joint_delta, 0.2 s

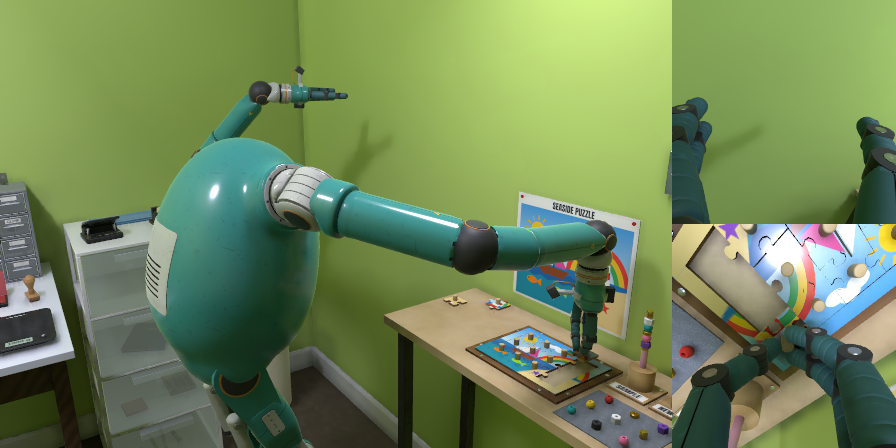R joints 57 71 -41 60 81 -86 -50, 513 -537 57, -1 1 -100, 65 76 0, 2, tips 0 -11 146, 12 8 147, -12 9 147. L joints 18 79 46 131 -108 58 -58, 451 348 533, 96 -27 -7, -27 -96 2, 126, tips 0 75 145, 12 -74 147, -12 -74 147. Torso joints 462. Base. Camera -451 -1201 650, 48 83 -28, 86 -50 -3

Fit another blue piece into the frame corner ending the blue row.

R495488497483492515491498t500501500i500499500m500499500 B500500500
